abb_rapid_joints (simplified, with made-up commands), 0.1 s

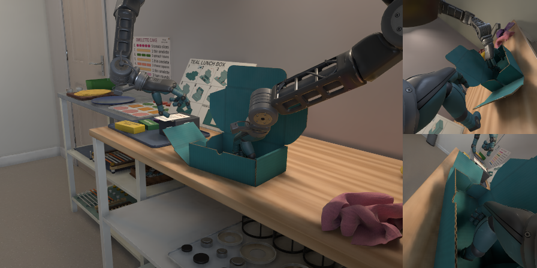R joints -6 36 -99 97 -55 -42 61, -24 -34 877, 12 -4 -99, 39 92 1, 68, tips 10 7 124, 20 90 125, 4 89 125, -12 90 122. L joints -20 69 -98 100 -121 -68 115, -43 256 999, 48 -20 -85, -41 81 -42, 46, tips 18 -8 119, 16 -91 122, 5 -47 98, -10 -38 82. Torso joints 745. Base. Camera -777 -700 1250, 64 72 -27, 75 -66 0
T_ROB_R: MoveAbsJ [-6.3,36.4,-99.2,96.8,-55.2,-41.7,61.3], v10, fine, tool0;
T_ROB_R: g_MoveTo 67.7;
T_ROB_R: Set_thumb [10.5,6.6,123.9];
T_ROB_R: Set_index [20.5,90.1,124.7];
T_ROB_R: Set_middle [3.7,88.5,125.0];
T_ROB_R: Set_ring [-12.2,89.7,121.7];
T_ROB_L: MoveAbsJ [-20.2,69.0,-97.9,99.9,-121.1,-67.5,114.6], v10, fine, tool0;
T_ROB_L: g_MoveTo 45.5;
T_ROB_L: Set_thumb [17.6,-8.1,118.6];
T_ROB_L: Set_index [16.1,-90.6,121.9];
T_ROB_L: Set_middle [5.1,-46.6,97.7];
T_ROB_L: Set_ring [-10.2,-37.9,82.4];
Set_torso [744.7];
Set_base [0.0,0.0,0.0];

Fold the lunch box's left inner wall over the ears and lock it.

T_ROB_R: MoveAbsJ [-6.2,35.8,-98.8,94.0,-56.3,-41.1,63.0], v150, fine, tool0;
T_ROB_R: g_MoveTo 67.5;
T_ROB_R: Set_thumb [14.6,5.8,124.6];
T_ROB_R: Set_index [20.7,87.8,125.4];
T_ROB_R: Set_middle [3.7,88.7,125.1];
T_ROB_R: Set_ring [-12.1,89.9,121.7];
T_ROB_L: MoveAbsJ [-20.2,69.1,-97.9,100.2,-121.2,-67.5,114.6], v20, fine, tool0;
T_ROB_L: g_MoveTo 96.0;
T_ROB_L: Set_thumb [16.6,10.9,123.6];
T_ROB_L: Set_index [21.1,-104.6,124.9];
T_ROB_L: Set_middle [4.1,-99.6,125.7];
T_ROB_L: Set_ring [-12.2,-98.9,123.4];
Set_torso [743.4];
